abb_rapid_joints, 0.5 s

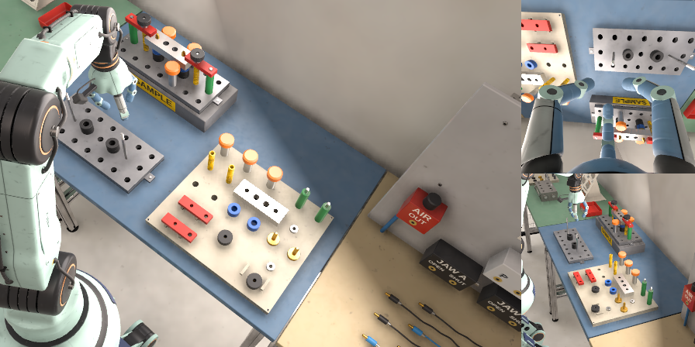R joints -29 5 105 -10 63 -29, 380 182 239, 5 -7 -100, 47 88 -4, 47, tips 0 -31 146, 27 16 147, -27 16 147. Torso joints 280. Base. Camera -61 -377 1149, 48 18 -86, 57 -81 16
MoveAbsJ [-29.1,5.2,105.1,-9.7,62.9,-28.9], vmax, fine, tool0;
g_MoveTo 47.0;
Set_thumb [0.0,-31.3,146.3];
Set_index [27.2,16.2,146.6];
Set_middle [-27.3,15.7,146.9];
Set_torso [280.0];
Set_base [0.0,0.0,0.0];

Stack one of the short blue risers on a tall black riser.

MoveAbsJ [-12.3,1.9,109.6,-5.1,59.2,-66.2], vmax, fine, tool0;
g_MoveTo 47.1;
Set_index [27.8,16.5,146.6];
Set_middle [-27.2,15.6,146.8];
Set_base [0.0,-0.1,0.0];
